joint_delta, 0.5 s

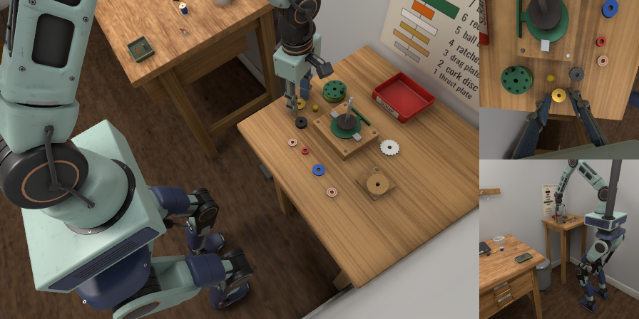R joints -15 43 -11 104 14 34 64, 518 55 842, 0 0 -100, -93 -37 0, 43. Torso joints 380. Base. Camera 246 -355 1479, 8 48 -87, 85 -49 -19

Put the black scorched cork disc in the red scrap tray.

R483426478500481575515500 B500500500
